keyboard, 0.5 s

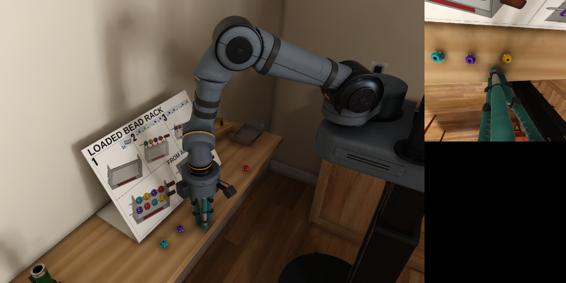R -40 707 610, 1 100 0, -18 0 98, 20. Base. Camera 724, -1 57 82, 100 2 0

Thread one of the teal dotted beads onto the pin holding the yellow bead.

> d1 r12 w1 x6
